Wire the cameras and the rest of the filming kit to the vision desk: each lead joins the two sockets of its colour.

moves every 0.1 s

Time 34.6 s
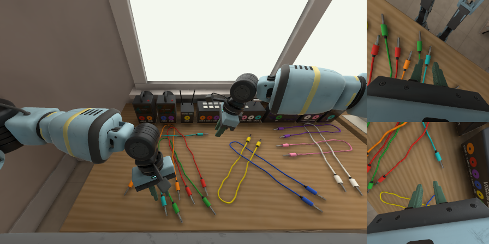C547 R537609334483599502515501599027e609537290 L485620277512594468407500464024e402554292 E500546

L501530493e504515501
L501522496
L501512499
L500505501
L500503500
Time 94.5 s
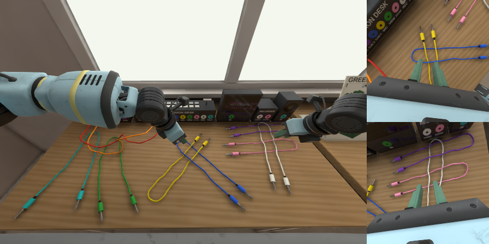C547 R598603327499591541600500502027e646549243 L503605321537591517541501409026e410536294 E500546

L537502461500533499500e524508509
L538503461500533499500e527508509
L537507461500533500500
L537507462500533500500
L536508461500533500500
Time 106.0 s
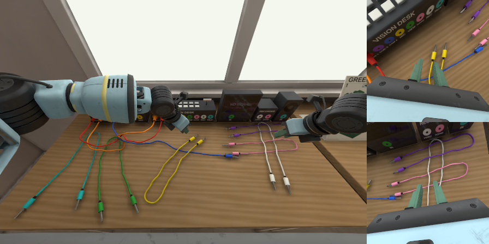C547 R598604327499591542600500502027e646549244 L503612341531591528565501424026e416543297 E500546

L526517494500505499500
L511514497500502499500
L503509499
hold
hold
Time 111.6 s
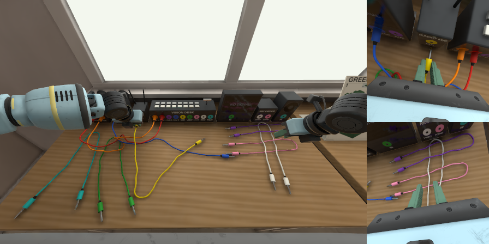C547 R597604327499591542600500502027e646549243 L444620356499590543600501501013e390545284 E500546

R482501502500507500500 L498499505502500500500
R465502504500513500500 L498500508
R451503505500518500500 L499500510
R444503506500520499500e468496560 L500500513
R443504506500520500500e460496561 L500500515
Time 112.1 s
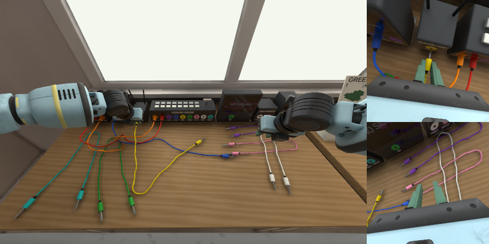C547 R578605329509591541597500477027e637548264 L443620360499590544600501501013e391546285 E500546

R443504507500520500500e453499559 L500499518
R445505506500520500500e448502554 L500499518502500500500
R444505507500520500500e444503548 L500498519
R444507507500520500500e441505542 L500498518
R444508508500520500500e437506536 L500498514
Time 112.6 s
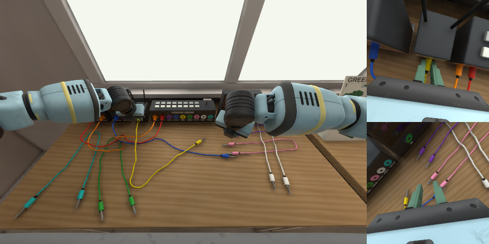C547 R547607332524591535582500443027e608549292 L443621367499590543600501501013e395547289 E500546

R444510507500520501500e437509529 L500497508
R444510507500519501500e436510522 L500497505
R447513506500517500500e438512516 L500497501
R460517504500512500500e453513509
R475518502500506500500e471512503
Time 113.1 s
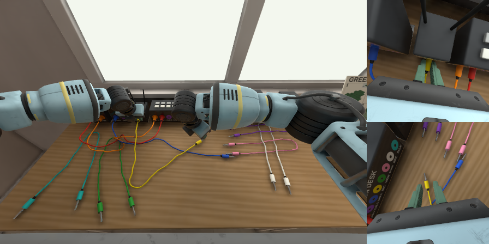C547 R520613334534591524560499420027e576554302 L444620366499590543600501501013e395546287 E500546

R490514502 L501497501
R497509501501500501500
R500505500
hold
R501500500500500500500
hold
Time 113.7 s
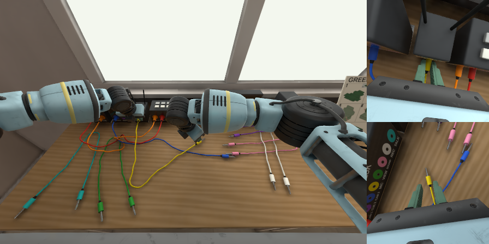C547 R517618335534591524558500419027e572557302 L443621366499590543600501501013e395547288 E500546

hold
L500497500
L500497499501500500513
hold
L500499499501500500500
R500500500
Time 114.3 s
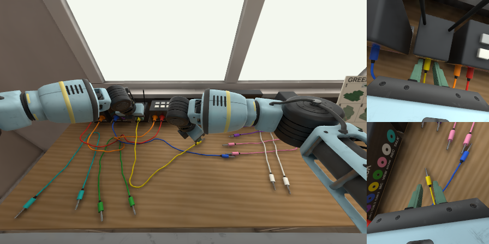C547 R517618335534591524558500419027e572557302 L443620366499590545600501501026e394546288 E500546

R501501501500500500497 L499501499
R504507503500498500500 L500496497499500500500
R507516504500497500500 L500489494
R507525504500497500500 L500478484499500500500e491485493
R506530503500497500500 L500471473e484481487
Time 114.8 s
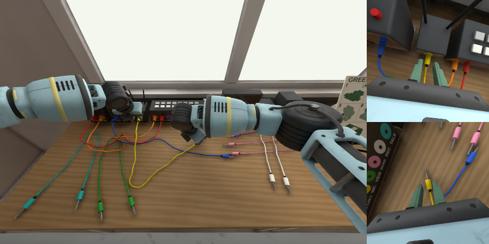C547 R519626336533591525561500421024e574560301 L443613361499590544600501501026e392543286 E500546

R503522501 L500473463e480483483
R501512500 L500482456499500500500e480488482
R500505500 L500487453e480491481
R500503500500500500476 L500490454e481494481
R500501500 L500493462e487496486
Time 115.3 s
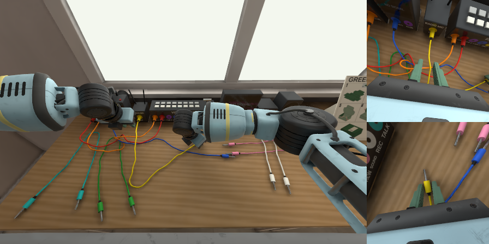C547 R520631337533591526562500422015e574564301 L444604338499590543600500501026e381537276 E500546

L500495472499500500500
L500499482
L500499491
hold
hold
hold
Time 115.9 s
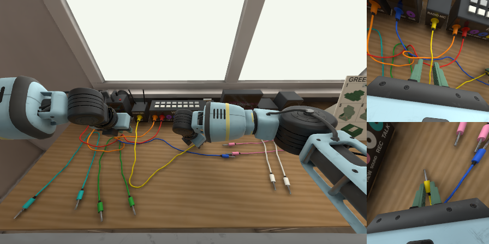C547 R520631336533591526562500422013e574564301 L444603331499591542600500501026e378536272 E500546

R500494500
R500485500
R499471500500496500500e504481502
R497460500500490500500e506474502
R491456500500483500500e506473501
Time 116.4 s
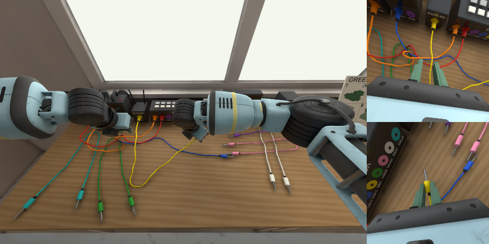C547 R519618337530591529570500428013e576557302 L444603332499591542600500501026e378536272 E500546

R484459499500477500500e503475501
R475465502500473500500e497478501 L500500500
R470474507500472500500e492484501
R470495517500473500500e489496501
R474517525500473500500e491509501
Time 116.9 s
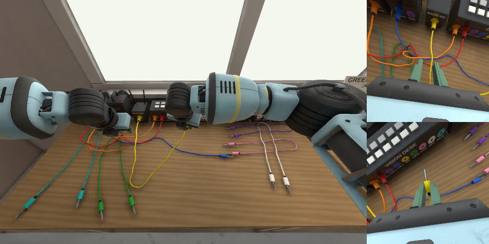C547 R505607341513591540595500470013e574548302 L444603332499591542600500501026e378536272 E500546

R482529530500474500500e494516501
R488531530500476500500e497517500
R493526526500483501500
R497520519501491501500
R500513512501496500500
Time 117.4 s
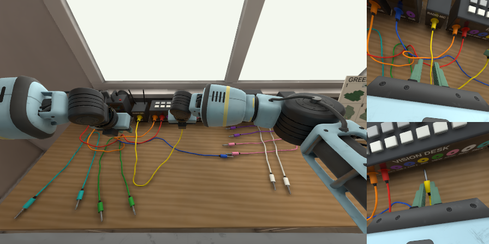C547 R500620354499591542600500501013e571555302 L444603332499591542600500501026e378536272 E500546

R501506506
R500503502
hold
hold
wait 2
R501500504
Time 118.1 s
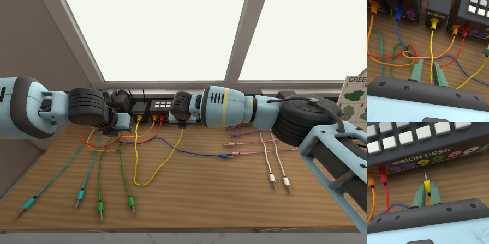C547 R500621355499591542600500502013e571557302 L444603332499591542600500501026e378536272 E500546

R502500508
R501500510
R500500510
R500500509
R500500507
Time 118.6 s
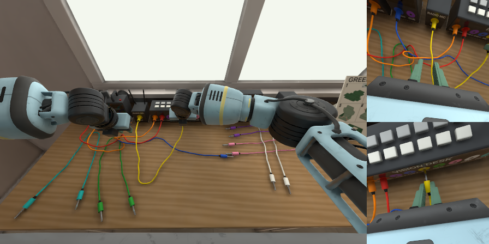C547 R500621359499591542600500502013e569557302 L444603332499591542600500501026e378536272 E500546

R500500505
hold
hold
hold
R500500505
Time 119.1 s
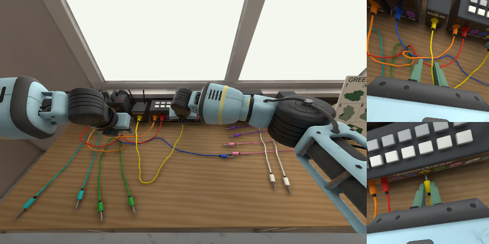C547 R500621361499591542600500502013e568557302 L444603332499591542600500501026e378536272 E500546

R500500511
R500500516
R500500519
R501500523
R501500526
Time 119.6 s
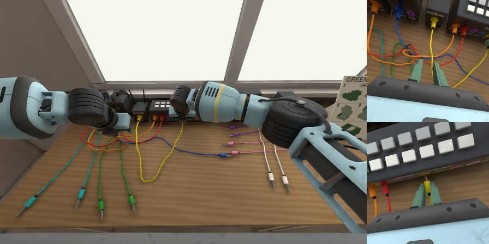C547 R499621364500592539600499502014e564558304 L444603332499590543600501501026e378536274 E500546

R501500526
hold
R500498505e502496500
R500498502e505495500
R500498501
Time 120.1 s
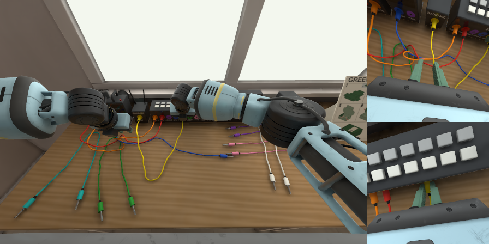C547 R500621367499591540600500502013e564558302 L444603332499591542600500501026e378536272 E500546

hold
R500498501
hold
hold
R500498500
R500498499502500500513
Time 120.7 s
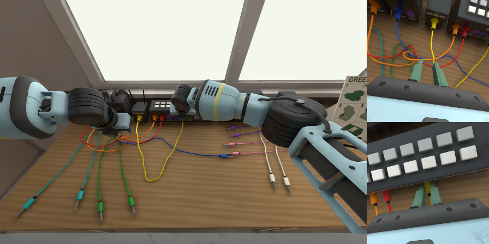C547 R500621367499591541600500502016e564557302 L444603332499591542600500501026e378536272 E500546

hold
hold
hold
R500500500 L502500500
R500494498499500500500 L509500499500504500500
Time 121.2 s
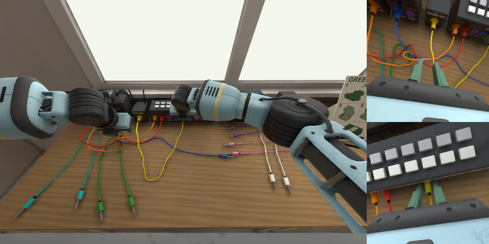C547 R500620366499591542600500502026e565557302 L445603332499591542600500501026e378536272 E500546

R503485494498500500500 L519500497500510500500
R513475486 L536501495500517500500
R526470480 L552501493500524500500e524497522
R540474477e550481494 L561501492500527500500e529495526
R548483476e554485490 L562501492500527500500e532497524
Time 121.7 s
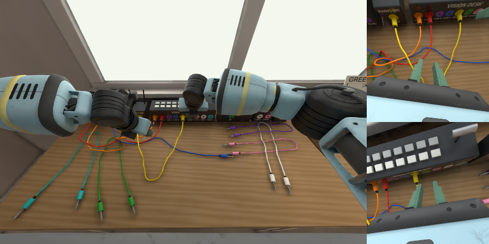C547 R513607358499591541600500502026e580550301 L469604329515591539593501463026e388535281 E500546

R551489476e555490485 L560502493500527500500e534499524
R552493476e554495481 L559503492500528500500e536501523
R553493476e553495477 L560502492500528500500e538502521
R554496476e551497473 L560504492500527500500e541505521
R553497476e549498470 L560506492500527500500e544508518
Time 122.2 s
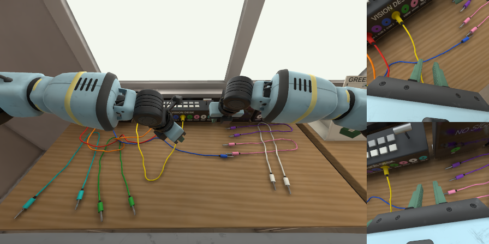C547 R538604347499591541600500502026e609546291 L498605325531591528566501425026e408536293 E500546

R552498477e546499466 L560507492500527499500e543509516
R552499477500500500500e543500463 L559507492500527499500
R552500477e541501459 L559508493500527500500
R553501476e540503454 L559511492500526500500
R551500477e535503453 L556513493500524500500
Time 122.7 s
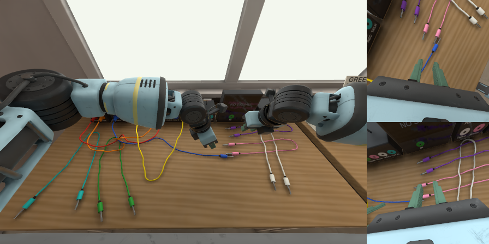C547 R570603333499591542600500502026e632546269 L533610321541591507518500402026e434542301 E500546

R542501481e526503460 L542517494500517500500
R530500486e517501470 L527517497501509499500
R517501492 L512514499501504499500
R509500496 L503509500
hold
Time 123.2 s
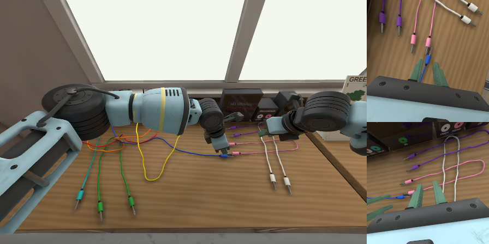C547 R582603328499591541600500502026e641547255 L544617319542591502505500400026e447550301 E500546

hold
L499500501
hold
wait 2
L504508499500504500497
L507518499500509500500
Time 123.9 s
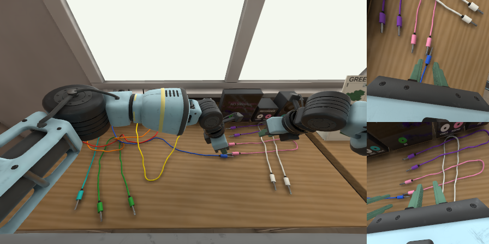C547 R582603328499591541600500502026e641547255 L544618320542591502503500400025e448552301 E500546

L507527499500509500500
L505529499500507500500
L503523499
L501513500
L500505500
